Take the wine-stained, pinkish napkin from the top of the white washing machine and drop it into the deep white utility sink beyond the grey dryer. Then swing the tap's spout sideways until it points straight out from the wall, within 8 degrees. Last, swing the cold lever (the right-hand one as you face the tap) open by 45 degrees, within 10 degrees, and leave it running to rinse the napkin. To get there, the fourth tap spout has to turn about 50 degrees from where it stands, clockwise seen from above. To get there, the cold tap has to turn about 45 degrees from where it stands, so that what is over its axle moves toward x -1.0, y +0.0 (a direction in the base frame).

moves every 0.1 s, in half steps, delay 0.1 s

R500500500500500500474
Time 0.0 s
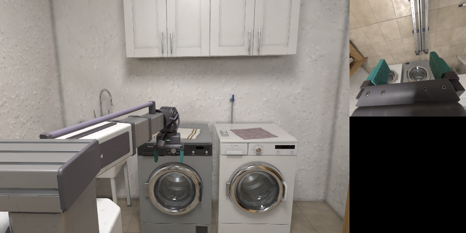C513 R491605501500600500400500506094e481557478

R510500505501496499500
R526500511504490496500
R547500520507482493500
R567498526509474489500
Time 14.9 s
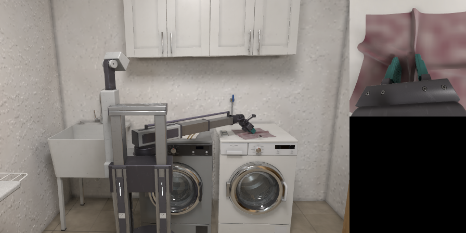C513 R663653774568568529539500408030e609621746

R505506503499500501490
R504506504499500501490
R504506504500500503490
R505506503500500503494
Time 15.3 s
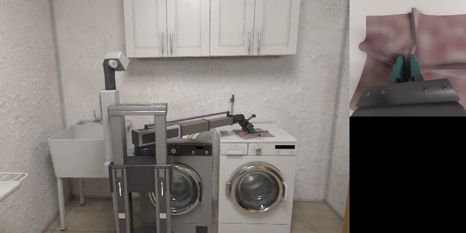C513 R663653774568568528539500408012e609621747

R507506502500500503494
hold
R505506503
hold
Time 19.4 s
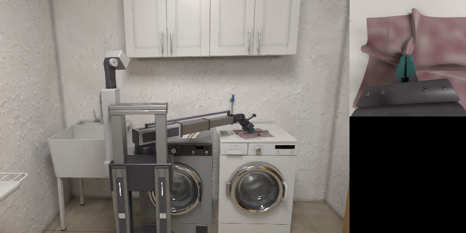C513 R664652774567569528539500408002e610619747

R500452500e497456500
R500444500e494454500
R500438500e493454498
R500444500e496454498
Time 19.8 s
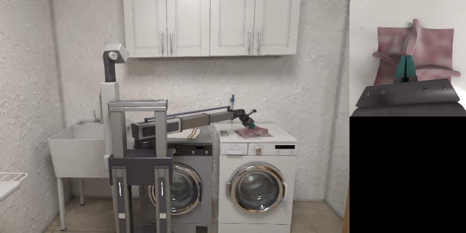C513 R664640774568567529539500408002e609607746

R500446500e497454500
R500446500e499454501
R500446500e499454501
R500444500e497454500
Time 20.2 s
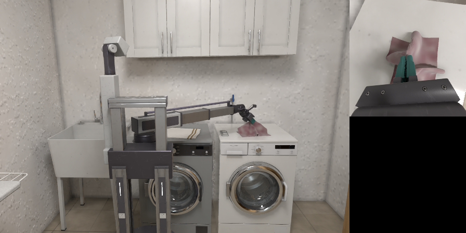C513 R664631774568567529539500408002e609600746

R500444500e497454500
R500446500e499454501
R500448500e500456500
R500448500e500454500
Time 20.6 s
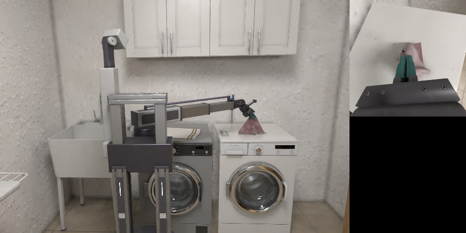C513 R664621774568567529539500408002e609590746

R500444500e497454500
R500446500e499454501
R500448500e499454501
R500446500e499454501
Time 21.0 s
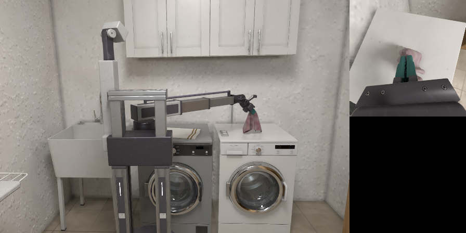C513 R664611774568567529539500408002e609580746

R500446500e497456500
R500446500e497456500
R500448500e500456500
R501452499e501454501
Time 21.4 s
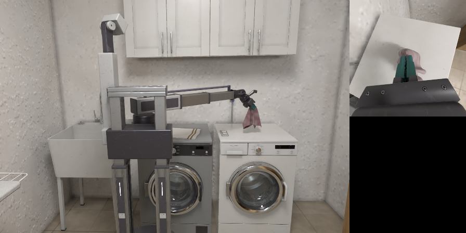C513 R664600774568567529539500408002e609567746

R501462499e504458502
R500474500e503470503
R500488500
hold
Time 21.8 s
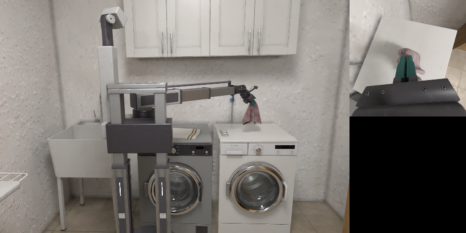C513 R664594774567569528539500408002e610561747

hold
hold
hold
R483498502
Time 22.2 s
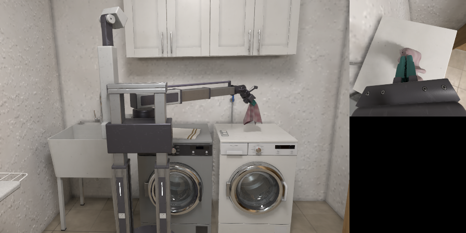C513 R664594774567568529539500408002e610561747

R464498505500498500500
R441500510500496500500
R424502511500494500500
R400500514500492500500
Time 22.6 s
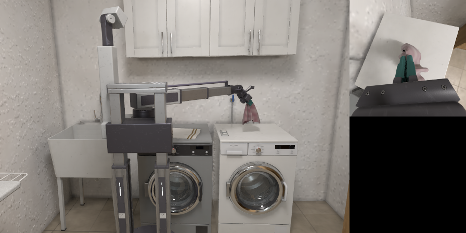C513 R655594775567568530541500409002e604561747

R382500515500490500500
R369500518500490500500
R363500518499488501500
R362502519499488501500
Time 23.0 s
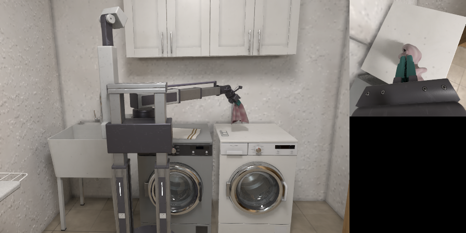C513 R629594779565568534547500412002e582561746

R359502519500488500500
R359502519500486500500
R360502518500486500500
R360500518501486501500
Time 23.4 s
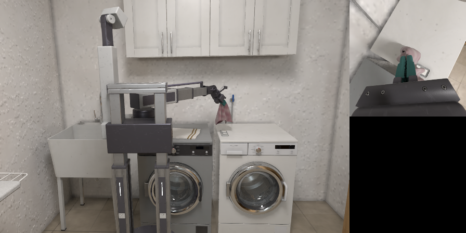C513 R600594783561568540555499416002e555561746

R357500518501484501500
R357500518499484501500
R359500519499484501500
R360500518500482500500
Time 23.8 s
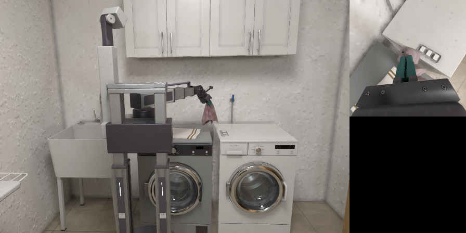C513 R570594786557568546563499423002e530561744

R357500518501482501500
R357500518501482501500
R359500519500480500500
R359500519500480500500
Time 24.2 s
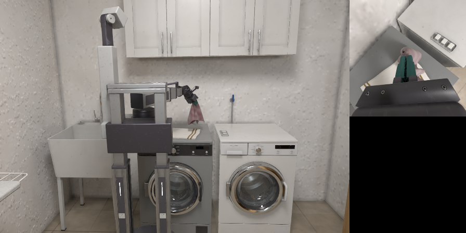C513 R540594790550568553573500431002e506561742

R357500518501480501500
R356500519501478501500
R357500521503478500500
R357498521501478499500
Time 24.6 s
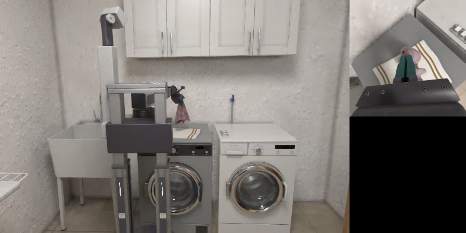C513 R506594794541567561583500444002e479561740

R356498519501478501500
R356498519501478501500
R356498519501476501500
R354498520503476500500
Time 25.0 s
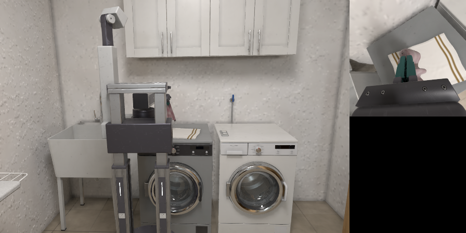C513 R480593797533567567590500456002e463561740

R356498519503478500500
R356498519503478500500
R357498518503478500500
R355498518503478500500
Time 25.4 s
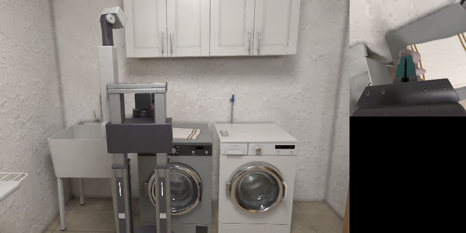C513 R450593801523565572595500470002e443561741

R356498516503478500500
R353498519501478501500
R356498519503480500500
R356496522503482500500
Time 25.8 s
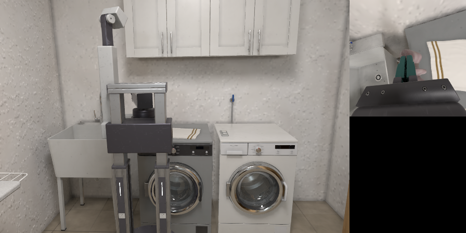C513 R419592804512564576599500484002e423561743

R356496522504482502500
R354496523504484502500
R357496523503486500500
R358496525503486500500
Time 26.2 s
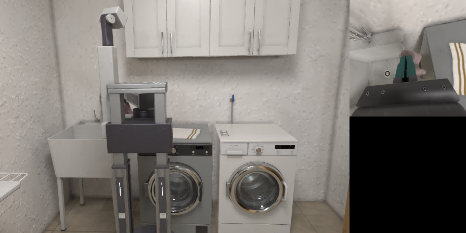C513 R390591808504562578600499495002e401561747

R357496526504486502500
R355496528504488502500
R354496529504490502500
R357496529504490502500
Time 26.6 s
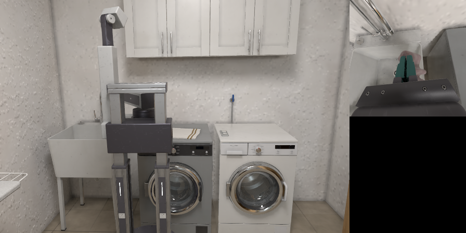C513 R356590814497561580600500505002e372561755

R358496531504490502500
R364496531
R372496529503494500500
R391496525
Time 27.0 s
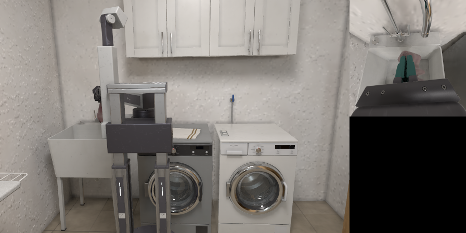C513 R331590820493559580600500509002e354561760

R411496521504496502500
R435496515
R454496509501498501540
R476498506500498500540
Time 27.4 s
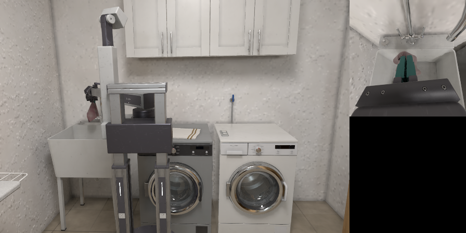C513 R314589823491557581599500511002e337561765

R491498502500500500540
R500500500500500500540
R500500500500500500540
R500500500500500500540
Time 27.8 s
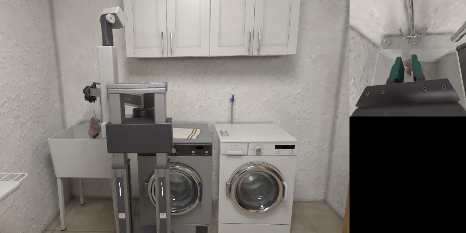C513 R312589824491558581599500511026e334561766

R500500500500500500536
hold
hold
hold
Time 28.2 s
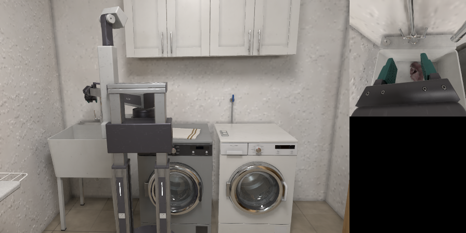C513 R312589824491558581599500511062e334561766

hold
hold
hold
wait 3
R514502498500498500500
